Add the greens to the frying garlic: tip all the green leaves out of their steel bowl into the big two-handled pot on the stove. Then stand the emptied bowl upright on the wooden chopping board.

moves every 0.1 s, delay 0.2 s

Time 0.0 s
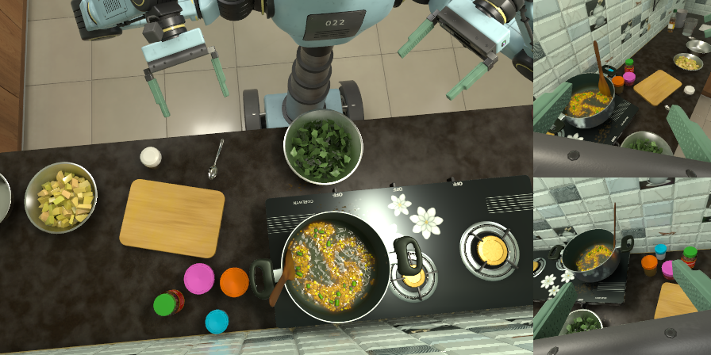C577 R461688328532548418406504466110e395715392 L564672337433542439442522579110e646709367

hold
R502503499501500500500
R505508497502500500500
R509517492503499499500
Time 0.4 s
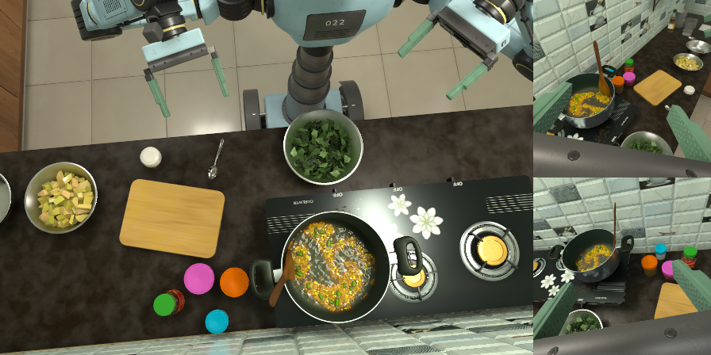C577 R461688328531549418406504466110e395715392 L564672337433542439442522579110e646709367

R513524487505499499500
R515530481506499499500
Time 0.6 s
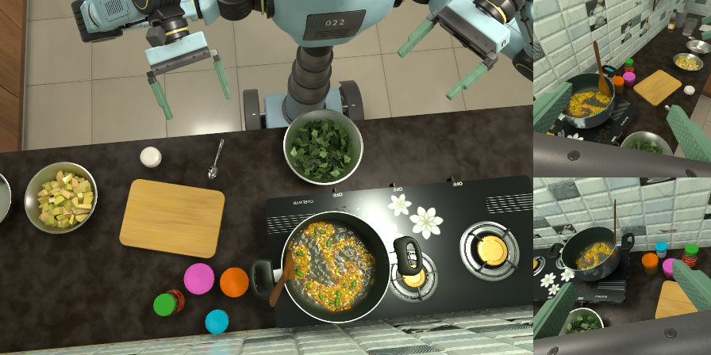C577 R462690327532550419406505466110e395715391 L564672337433542439442522579110e646709367

R517535475506499499500
R517537472506499499500
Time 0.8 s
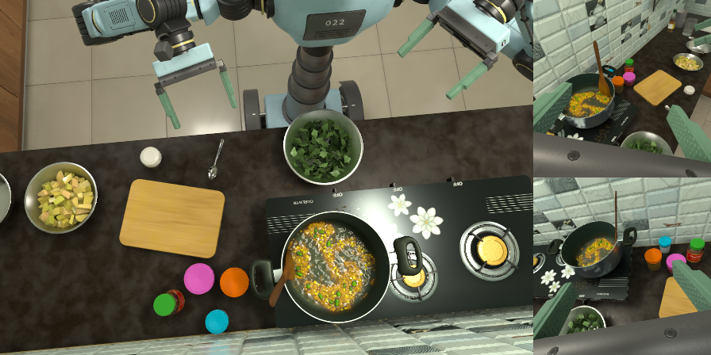C577 R465696323533553422406507466110e395716390 L564672337433542439442522579110e646709367

R517537472506499499500
R517537472506499499500
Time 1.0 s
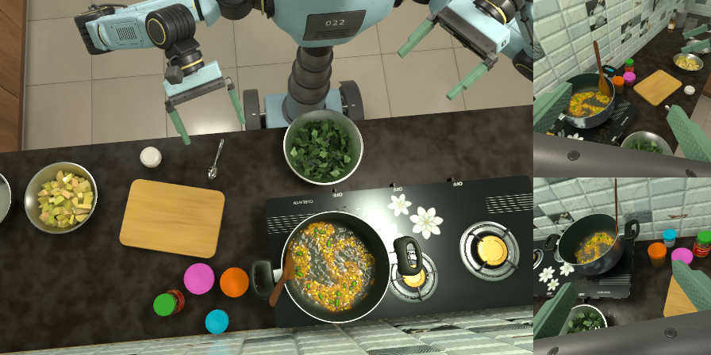C577 R469705317534556425407509465110e397718386 L564672337433542439442522579110e646709367

R517537472506499499500
R517537472506499499500
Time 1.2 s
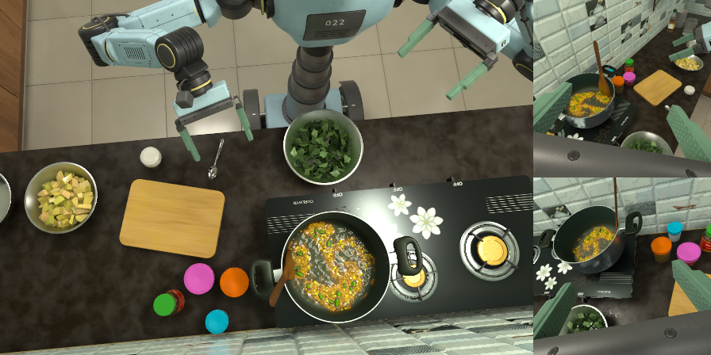C577 R473713311535560428407512465110e398721381 L564672337433542439442522579110e646709367

R517538474506499499500
R516540477506499499500
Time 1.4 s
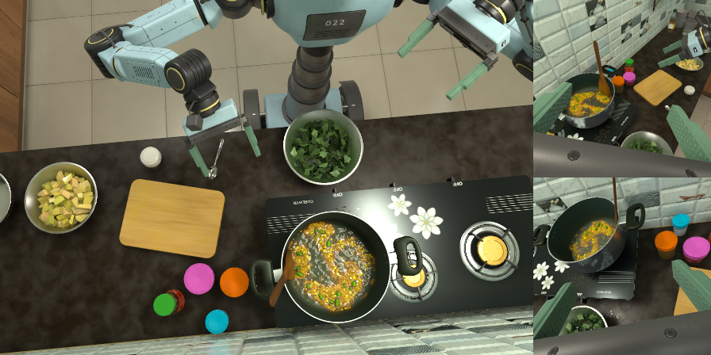C577 R477721304536563431407514465110e401725376 L564672337433542439442522579110e646709367

R517541479506499499500
R518543484507498499500e513515486
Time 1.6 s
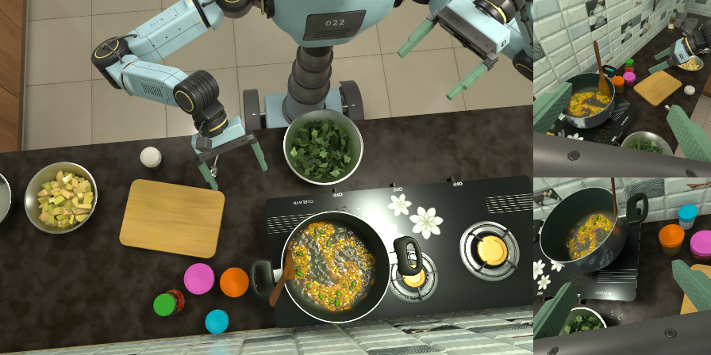C577 R480730299537566435408517465110e404729371 L564672337433542439442522579110e646709367

R518545490507498499460
R517546499507499499460
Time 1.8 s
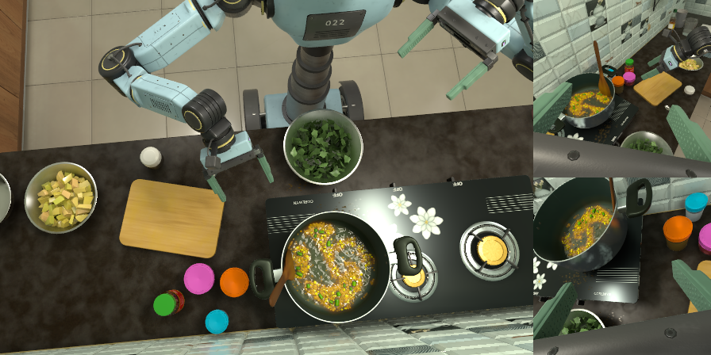C577 R484740294538569439408519465110e407733367 L564672337433542439442522579110e646709367

R517545508508499499460
R516543519509499499460
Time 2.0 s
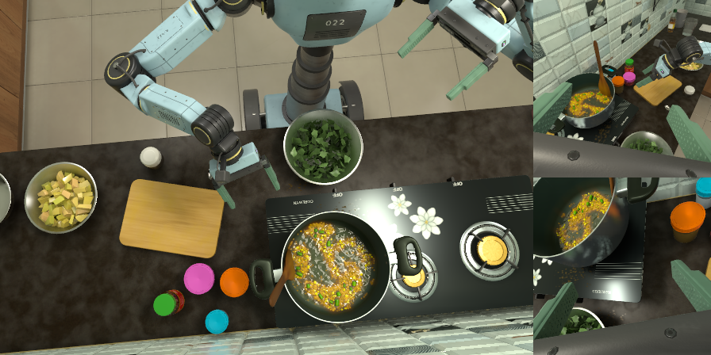C577 R488750293539572443409522465101e410736365 L564672337433542439442522579110e646709367

R514539528509499498460
R512534535508498498465
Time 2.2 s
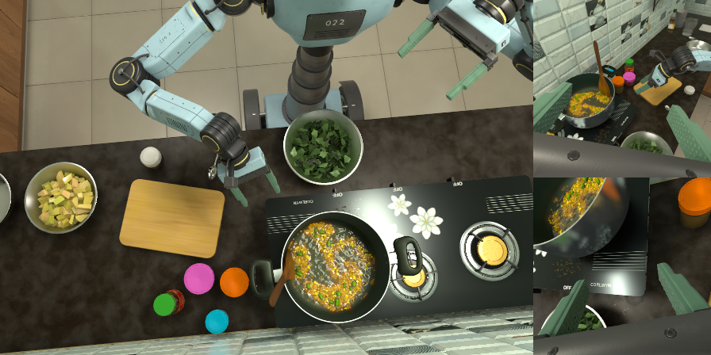C577 R492760295540575448409525465072e411740365 L564672337433542439442522579110e646709367

R511530540507498499500
R510527544507499499500
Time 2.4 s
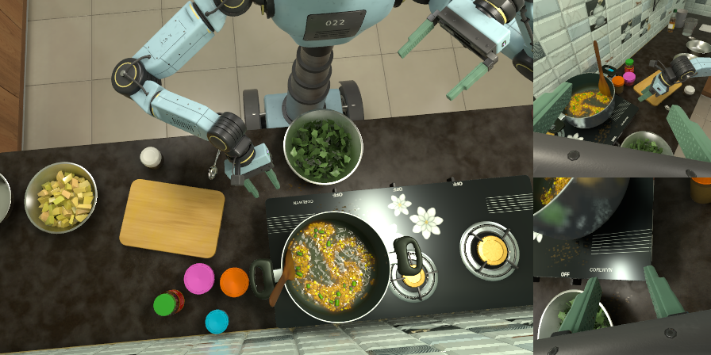C577 R495768302542578454410528466043e411743366 L564672337433542439442522579110e646709367

R509524545507499499500
R508522544507499499500e494502511
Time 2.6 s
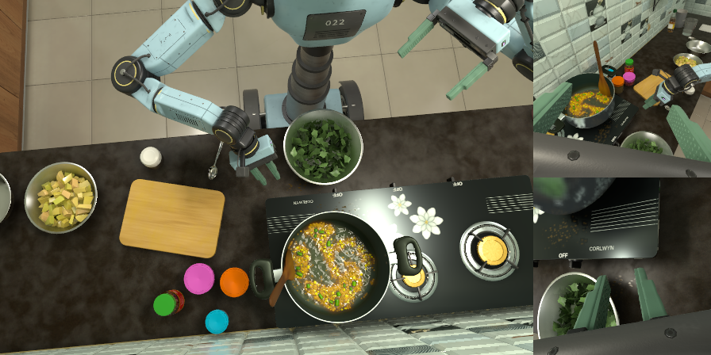C577 R497775311543580458411530467030e410745369 L564672337433542439442522579110e646709367

R508521541507499499500
R509520534506498499500
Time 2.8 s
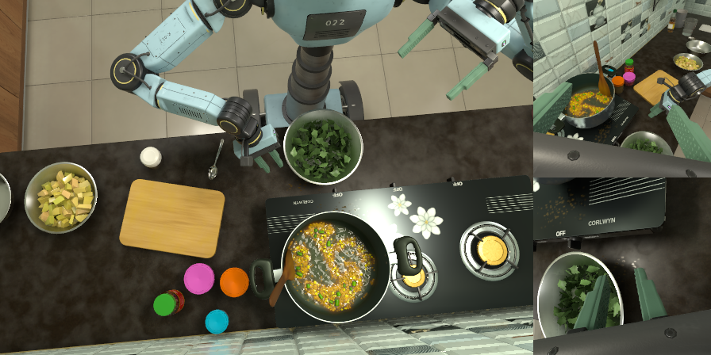C577 R499780321544582463411533468030e408747372 L564672337433542439442522579110e646709367

R509519525506498499500
R508517515505499500500
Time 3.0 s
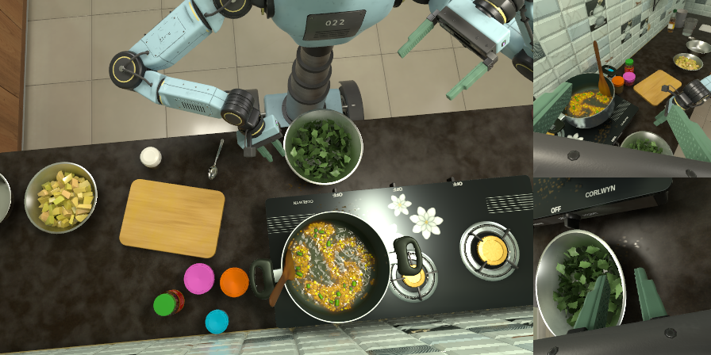C577 R501785330545583467412535469030e407747374 L564672337433542439442522579110e646709367

R507513506503500500500
R504507501
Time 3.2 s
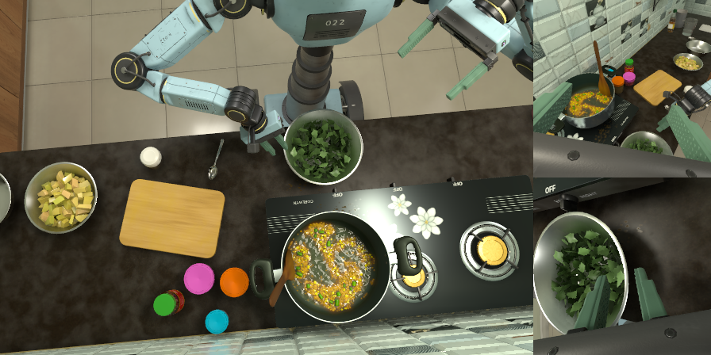C577 R503789334546584471412537469030e408749375 L564672337433542439442522579110e646709367

R501503500
R500501500
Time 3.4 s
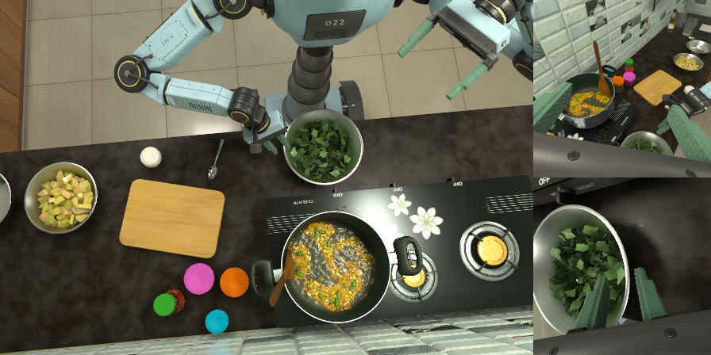C577 R504791335545585472412537470030e409751375 L564672337433542439442522579110e646709367

hold
hold
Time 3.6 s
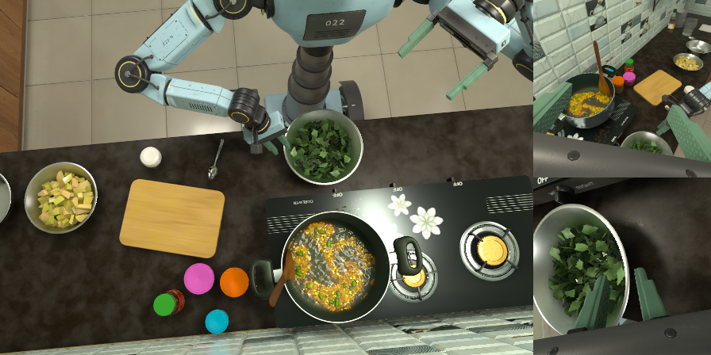C577 R504792335546585472412537470030e409752375 L564672337433542439442522579110e646709367

R502503498
R504509495500500500496
R507516493
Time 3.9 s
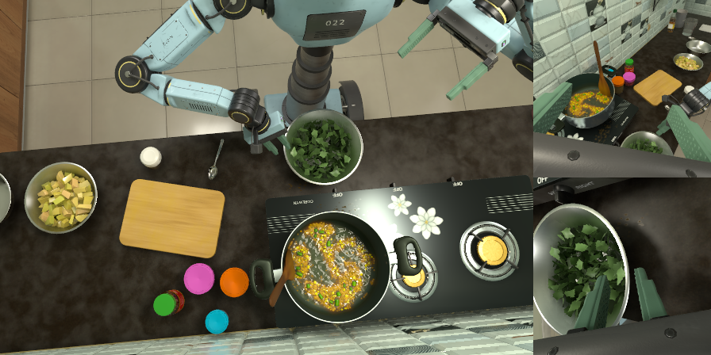C577 R505792335545585472412537470030e409752375 L564672337433542439442522579110e646709367

R510519493500500500496
R511520493
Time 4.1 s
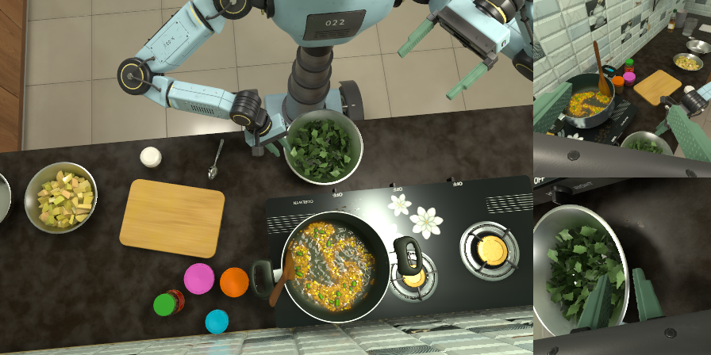C577 R506795334545585472412537470026e410753374 L564672337433542439442522579110e646709367

R510519494500500500495
R508515495
